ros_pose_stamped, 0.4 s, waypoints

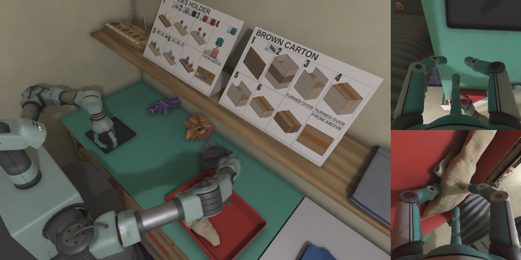R 441 -279 47, -75 3 -66, -66 2 75, 59, tips 0 -39 147, 32 18 147, -32 18 147. L 373 238 101, 2 -29 -96, 83 54 -15, 39, tips 0 27 146, 24 -14 147, -24 -14 147. Base. Camera 47 -579 1043, 53 46 -71, 70 -71 6
right_pose: {position: {x: 0.4409, y: -0.2786, z: 0.0474}, orientation: {x: 0.634, y: -0.656, z: -0.296, w: 0.283}}
right_gripper: {position: 0.0593}
right_thumb: {thumb_x: 0.0000, thumb_y: -0.0393, thumb_z: 0.1468}
right_index: {index_x: 0.0322, index_y: 0.0182, index_z: 0.1470}
right_middle: {middle_x: -0.0318, middle_y: 0.0181, middle_z: 0.1469}
left_pose: {position: {x: 0.3730, y: 0.2378, z: 0.1008}, orientation: {x: 0.461, y: 0.875, z: -0.126, w: 0.078}}
left_gripper: {position: 0.0393}
left_thumb: {thumb_x: 0.0000, thumb_y: 0.0274, thumb_z: 0.1463}
left_index: {index_x: 0.0242, index_y: -0.0143, index_z: 0.1471}
left_middle: {middle_x: -0.0238, middle_y: -0.0136, middle_z: 0.1468}
base: {forward: 0.0000, left: 0.0000, turn_left: 0.000}

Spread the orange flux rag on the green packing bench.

right_pose: {position: {x: 0.4549, y: -0.2794, z: 0.0593}, orientation: {x: 0.639, y: -0.662, z: -0.282, w: 0.272}}
right_gripper: {position: 0.0656}
right_thumb: {thumb_x: 0.0000, thumb_y: -0.0417, thumb_z: 0.1468}
right_index: {index_x: 0.0355, index_y: 0.0205, index_z: 0.1470}
right_middle: {middle_x: -0.0364, middle_y: 0.0207, middle_z: 0.1469}
left_pose: {position: {x: 0.3730, y: 0.2379, z: 0.1007}, orientation: {x: 0.461, y: 0.875, z: -0.126, w: 0.078}}
left_index: {index_x: 0.0237, index_y: -0.0141, index_z: 0.1470}
left_middle: {middle_x: -0.0233, middle_y: -0.0139, middle_z: 0.1467}
base: {forward: 0.0001, left: 0.0001, turn_left: 0.000}
